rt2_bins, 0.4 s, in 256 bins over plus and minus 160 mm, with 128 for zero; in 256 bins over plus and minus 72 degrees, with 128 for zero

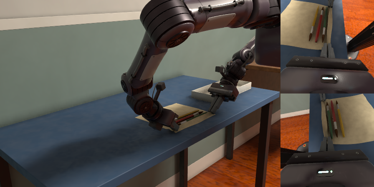R 332 20 17, 1 76 -65, 100 -4 -3, 2. L 332 250 17, -1 -77 -64, -100 -2 3, 2. Base. Camera -324 1004 434, 71 -65 -28, -68 -73 -3

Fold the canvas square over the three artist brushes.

0 138 125 146 113 169 84 245 139 128 145 144 169 172 242 128 128 128
